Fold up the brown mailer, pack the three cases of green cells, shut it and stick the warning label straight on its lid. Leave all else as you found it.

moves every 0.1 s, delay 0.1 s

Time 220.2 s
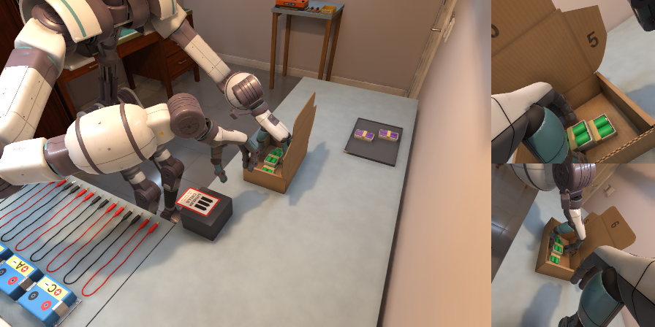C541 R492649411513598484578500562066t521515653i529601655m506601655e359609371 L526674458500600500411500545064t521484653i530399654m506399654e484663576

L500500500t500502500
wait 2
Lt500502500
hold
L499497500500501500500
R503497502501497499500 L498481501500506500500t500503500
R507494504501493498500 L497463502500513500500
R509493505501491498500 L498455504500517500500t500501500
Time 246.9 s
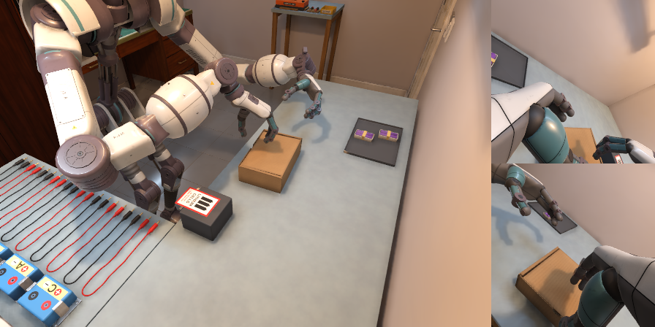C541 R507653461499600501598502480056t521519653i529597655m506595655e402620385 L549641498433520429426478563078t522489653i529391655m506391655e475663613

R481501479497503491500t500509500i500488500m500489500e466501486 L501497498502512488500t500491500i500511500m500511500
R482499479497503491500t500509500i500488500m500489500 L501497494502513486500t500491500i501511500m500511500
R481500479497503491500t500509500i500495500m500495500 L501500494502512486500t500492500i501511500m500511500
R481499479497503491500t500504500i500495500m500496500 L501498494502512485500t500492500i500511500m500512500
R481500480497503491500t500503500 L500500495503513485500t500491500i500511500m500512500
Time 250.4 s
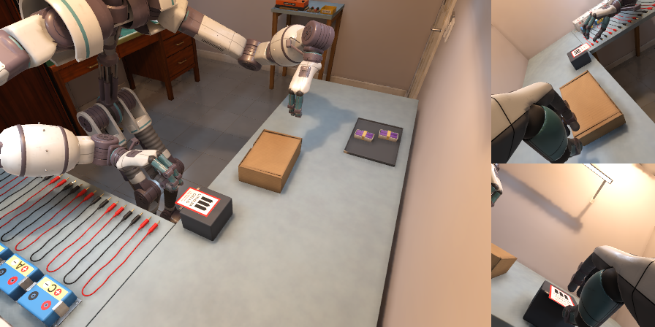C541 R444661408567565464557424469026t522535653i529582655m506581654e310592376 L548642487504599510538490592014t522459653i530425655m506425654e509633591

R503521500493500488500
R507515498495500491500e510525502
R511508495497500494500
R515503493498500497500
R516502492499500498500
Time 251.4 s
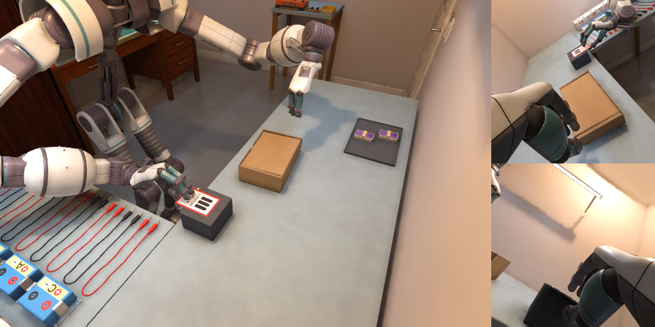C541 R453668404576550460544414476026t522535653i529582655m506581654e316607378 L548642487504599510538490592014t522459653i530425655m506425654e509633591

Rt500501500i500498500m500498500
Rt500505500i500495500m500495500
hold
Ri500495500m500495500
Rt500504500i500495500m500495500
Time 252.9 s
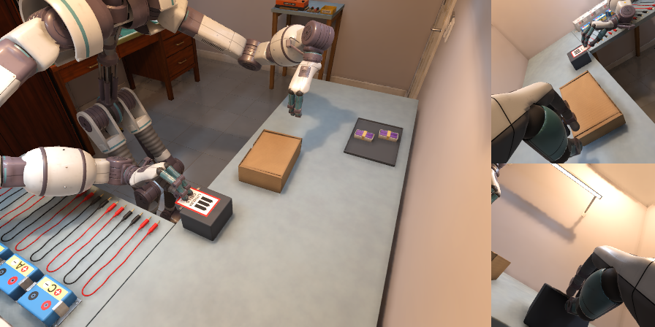C541 R453668405576550460544414476003t521548654i529571655m506572655e316606378 L548642487504599510538490592014t522459653i530425655m506425654e509633591

Rt502512495i500490497m500495498
Rt502516494i500488496m500494498
Rm501494497
R500502500500500500500i500488495m501493497
hold
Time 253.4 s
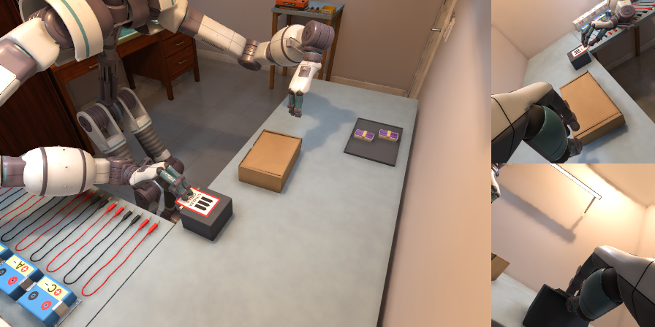C541 R453667404577550459544413476000t522551652i530569654m506570654e316607378 L548642487504599510538490592014t522459653i530425655m506425654e509633591

hold
hold
Ri499489496m500494498
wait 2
R499499501
R497495502
R493490504500500500500
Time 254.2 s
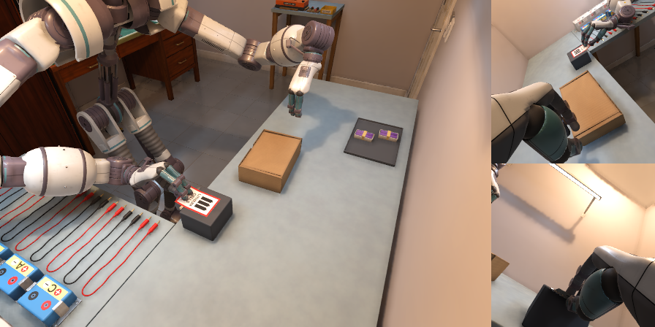C541 R453666404577550459544413477000t522552652i530569654m506569654e316606378 L548643487504599510538490592014t522459653i530425655m506425654e509633591

R488484507499500498500
R486476507
R490471506499500498500
R495465505
R499462506
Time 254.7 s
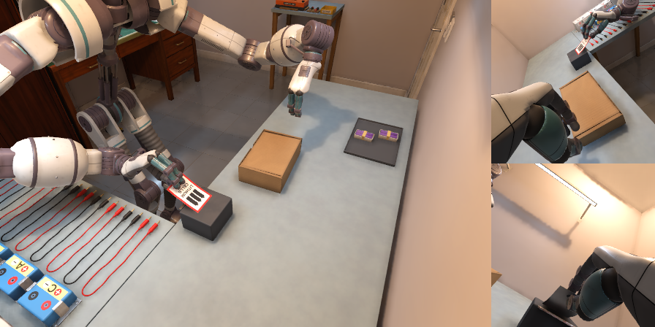C541 R448654407578547458541412478000t522552652i530568654m506569654e312598377 L548642487504599510538490592014t522459653i530425655m506425654e509633591

R509466510
R519476517499499499500
R531488525
R540495530499499499500e533550503
R545500534500498499500e540556506
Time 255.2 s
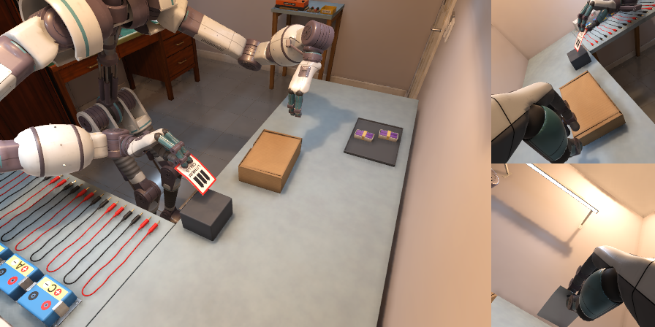C541 R459643417578546459541411479000t522552652i530568654m506569654e319607377 L548642487504599510538490592014t522459653i530425655m506425654e509633591

R546500534500498498500e544554508
R545501534e546552512
R545501534499498499500e547548515
R545501535499498499500e548544517
R544502534499498499500t501511496i500490496m500494497e549541519
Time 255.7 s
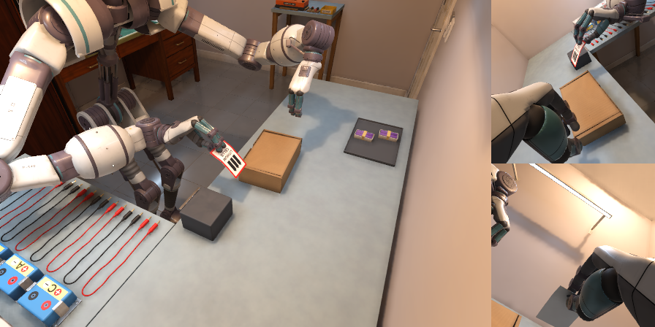C541 R483643434580544460540410481000t522552652i530568654m506569654e343633383 L548642487504599510538490592014t522459653i530425655m506425654e509633591

R545500534500498498500e550536521
R545501534500498498500e549532522
R545500534e550528524
R544502534499498499500e548525525
R544501534499498499500e548521526
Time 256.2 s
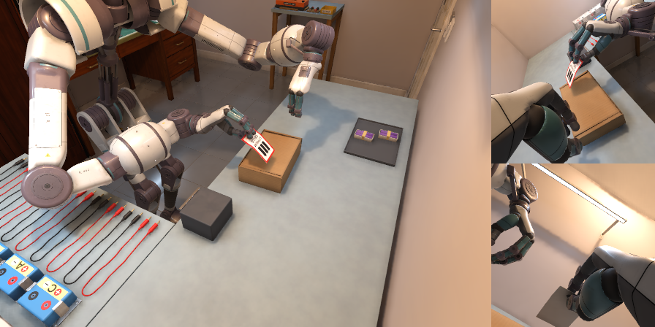C541 R506644451582542462538409482000t522552652i530568654m506569654e369650395 L548642487504599510538490592014t522459653i530425655m506425654e509633591

R541501532499498499500e544517525
R526500520e528509516
R510501508
hold
hold
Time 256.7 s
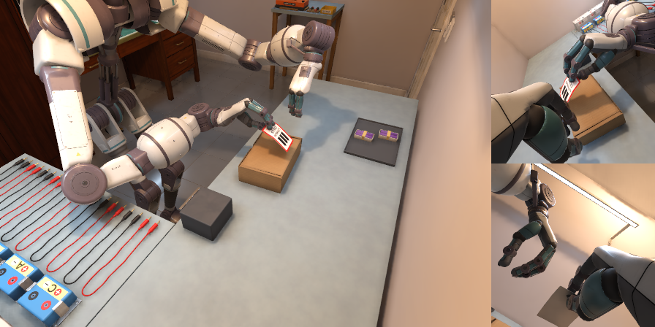C541 R518644460583541462537409484000t522552652i530568654m506569654e382654402 L548642487504599510538490592014t522459653i530425655m506425654e509633591

hold
hold
R502511499501500502500 L498503494501500499500
R503520498502500503500 L495506487
R501523498502500504500 L493508483502500499500
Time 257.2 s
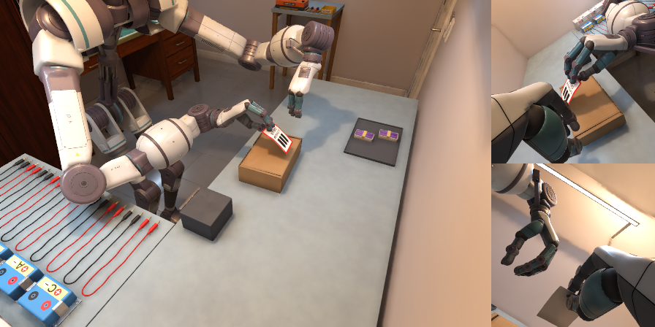C541 R518648460582543463539410483000t522552652i530568654m506569654e381655402 L547644485505599510538489592014t522459653i530425655m506425654e509633589

R498519499502500504500e497502501 L493508483
R495517502e496501500 L493507484502500499500
R493516503 L493508485502500499500
R492516504500500501500 L493508485502500499500
R493516503t501510497i499489496m501494497 L493508485
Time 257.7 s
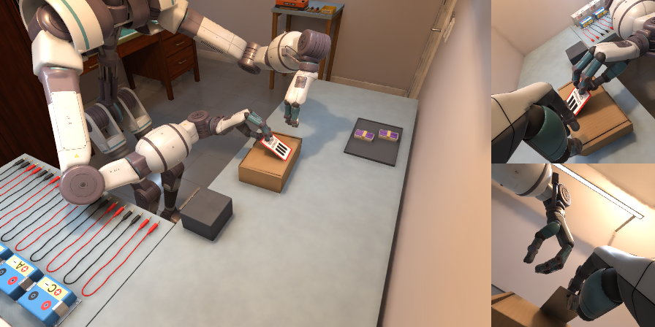C541 R516657461581547464543412481000t522552652i530568654m506569654e378657403 L543648477506599514538485591014t522459653i530425655m506425654e508634582

R494514502 L494507484501500499500
R495513502 L494507485502500499500
R497508502 L496505490
R499503501
hold
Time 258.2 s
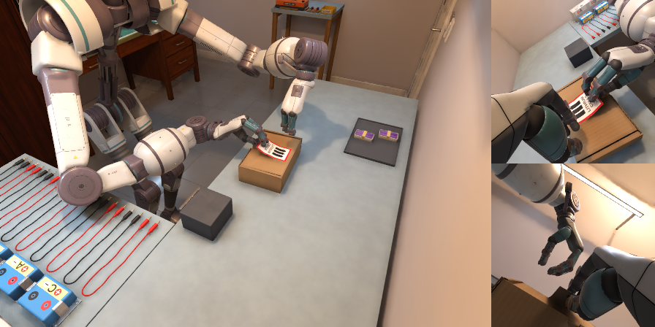C541 R514662462581547464543412481000t522552652i530567654m506568654e376659405 L541650471507598517537482591014t522459653i530425655m506425654e508635578

hold
hold
hold
L494507490
L489513481
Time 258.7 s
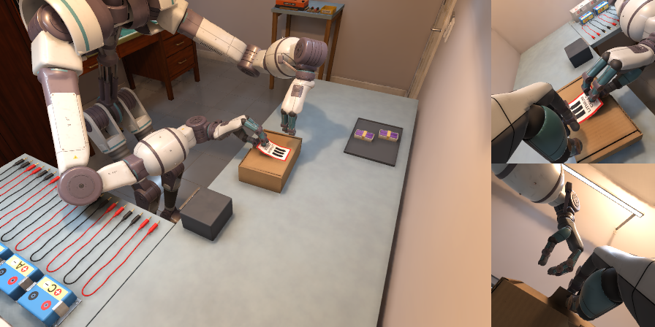C541 R514662462581547464543412481000t522552652i530567654m506568654e376659405 L541651470507598516537482591014t522459653i530425655m506425654e508635577

L486516476
L487514476
L487515476
L488515478
L493512486
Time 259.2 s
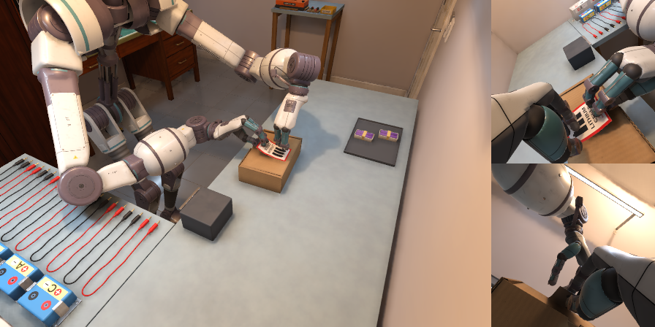C541 R514662462580547464543412481000t522552652i530567654m506568654e376659405 L534659458507598517537482591014t522459653i530425655m506425654e505639569

L497509495
L500509500
L500509501
L500508501
L500510501
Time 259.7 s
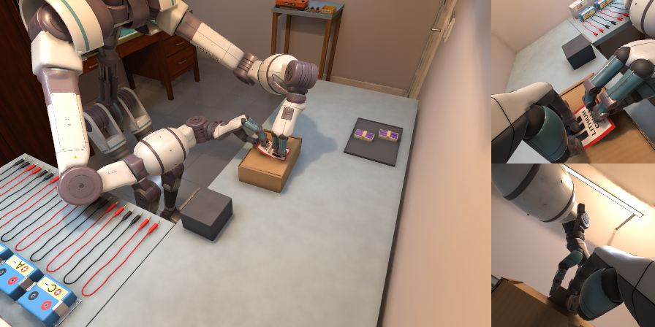C541 R514662462581547464543412481000t522551652i530567654m506568653e376659405 L533663457507598516537483591013t522459653i530427654m506425654e504640568

L500510501i500497501
hold
Li500493502
Lm500499501
Rt501509497i499493497m500496498 Li500491502
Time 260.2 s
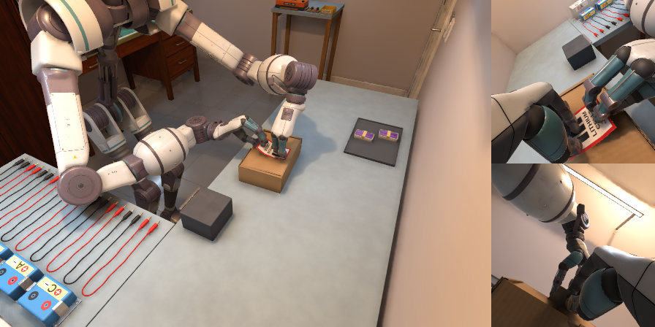C541 R514662462580547464543412481000t522551652i530567654m506568653e376659405 L533663456507599515537483591011t522459653i530429653m506426654e504641568

R501499500t500503499i500498499m500499499 Li500491503
Rt500499500i500501500m500501500 Li500490503m500498501
Li501489504
Rt500499500i500501500m500501500
Ri500501500m500502500 Li501488504m500498502
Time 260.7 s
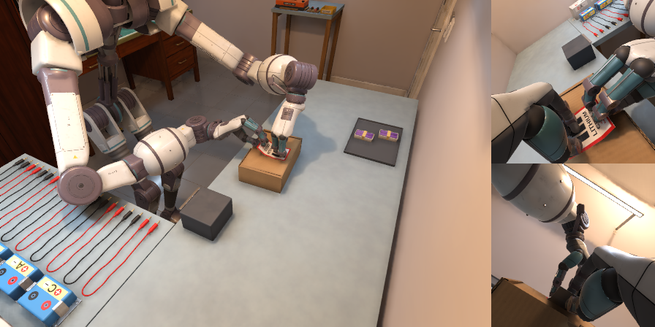C541 R514662462581547464543412481000t521548653i530568654m506569653e376659405 L533663457507599515537483591012t522459653i530428654m506425654e504641568

Rt500498499i500503500m500504500 Li500487503
Rt501493499i500507500m500507500
Rt501491500m500505501 Li500486503
Rt501492500i500505501 Lm499499501
Rt501495500m500501501 Li501486503
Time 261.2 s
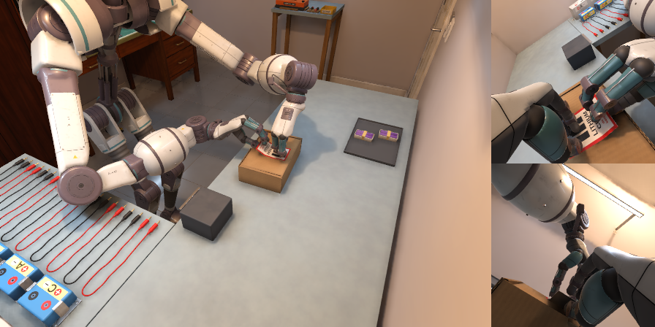C541 R514662462581547464543412481015t521540653i530575654m506575654e376659405 L533663457507599515537483591013t522459653i530427654m506425655e504641568

Rt500496500 Li501485503
R500500500 Lm500498501
Rt500497501
R500500500m500501500 Li501485504
R497500501
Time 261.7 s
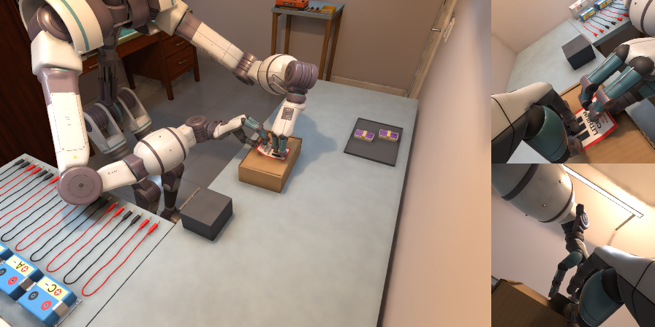C541 R514662462581547464543412481017t521538653i530576655m506576654e376659405 L533663457507599515537483591013t522459653i530426654m506425654e504641568

R494500502t501499501e498499498 Li500484504m500498501
R492500503e497499498
R491500504e496500499
R489500505t499500500e494501500 Li500483503
R489500505e494501500 L500510501
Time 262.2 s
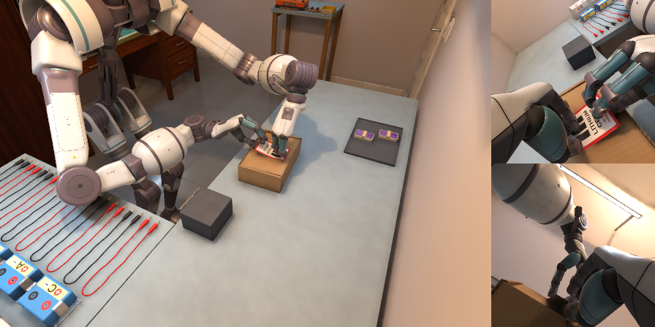C541 R510661463581547464543412481018t522538654i530576655m506577654e374659404 L533663457506599515537483591014t522459653i530425655m506424655e504640568

R492500504t499502500e495501500
R494501503e496501501 Li501485503
R494501502e496501500
R493501502
R492500503 Li501486503
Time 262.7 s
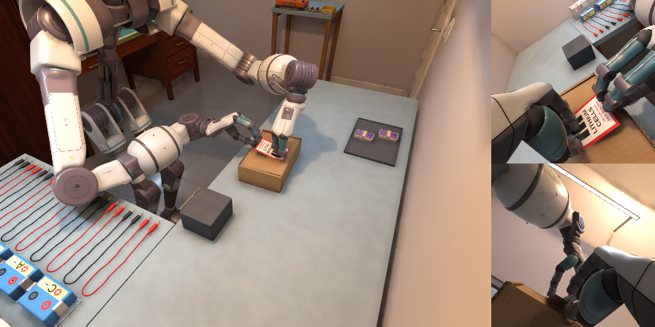C541 R506661465581547464543412481016t521539654i530576655m506577654e372659404 L533663457507599515537483591015t522459653i530424655m506424655e504641568

R490500504 Lm501500500
R485500506
R483500507e491502500
R488500505e495500500
Lm499500500
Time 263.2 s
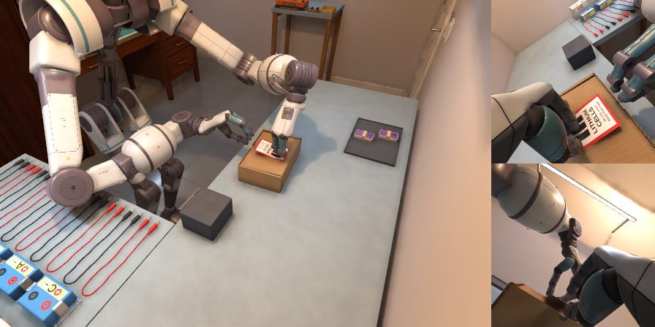C541 R499660468581547464543412481016t521539654i530576655m506577654e368660405 L533663457507599515537483591015t522459653i530424655m507424655e504641568

Li501487503
hold
Lm500501500
hold
R502501499
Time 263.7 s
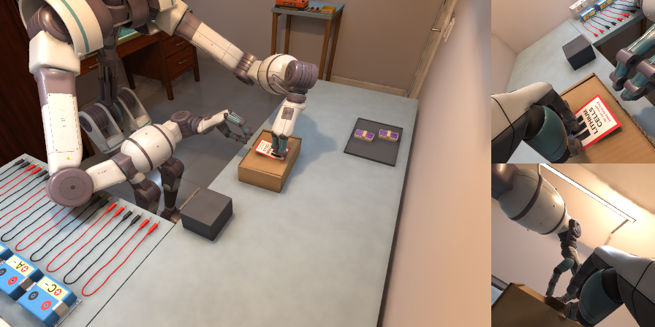C541 R499660468581547464543412481016t521539654i530576655m506577654e368660405 L533663457507599515537483591014t522459653i530424655m506425655e504640568

R502501498 Li500487503
hold
hold
hold
R492498494 L500500501
R483494489 L497491502i501487503
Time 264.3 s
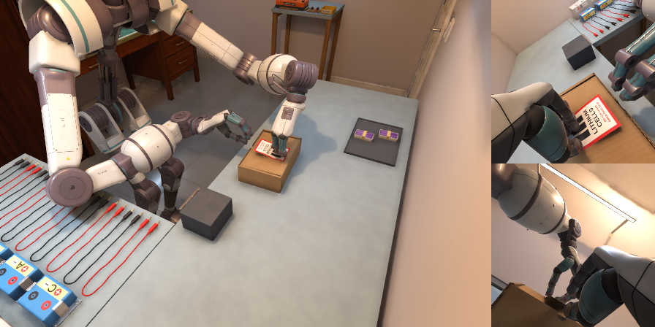C541 R499660468581547464543412481016t521539654i530576655m506577654e367659404 L533663457506599515537483591014t522459653i530424655m506425655e504640568

R478491486 L485489506i501490502
R477491486e480486485 L473493511i500504499
R476492487e480485485 L477503511i500511498
R477491488e479485485 L489510506i499511497
R479492487e479485487 L498514501
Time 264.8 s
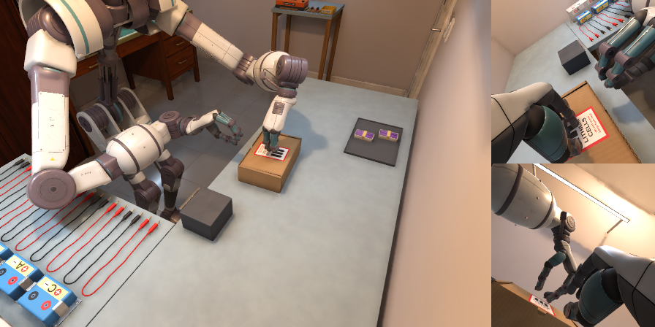C541 R487656461581547464543412481016t521539654i530576655m506577654e356652396 L525660461508598516537482591017t522460653i530420656m506425655e503643573

R481493486e480486488 L500516499i500503499
R487496491e487491492 L500510499
R494500497 L500506501m500499500
L500497502
L498488503i500496501m500498500
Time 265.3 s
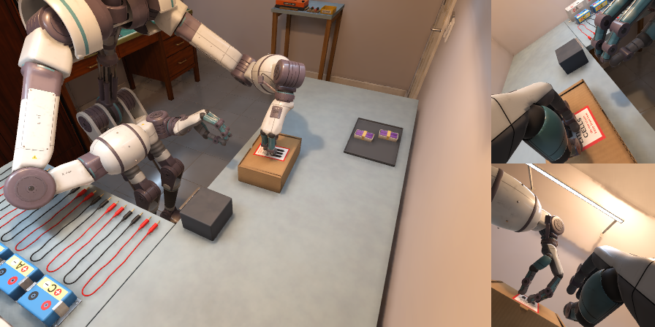C541 R480653457581547464543412481016t521539654i530576655m506577654e350648393 L524663460507598516537483591012t522460653i530427654m506426654e502644573

L486486507m500499500
L474492511500500500500i500499500
L477504510i500501500
L489510505
L498514501
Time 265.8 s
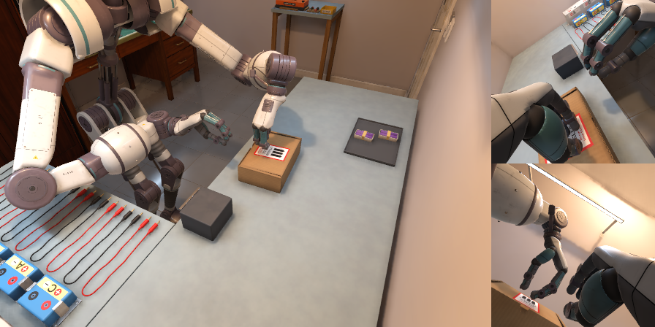C541 R480653457581547464543412481016t521539654i530576655m506577654e350649393 L517660464507598516537482591014t522459653i530424655m506425654e501646577

L501515500
L501509500
L500506501
hold
Li500497501
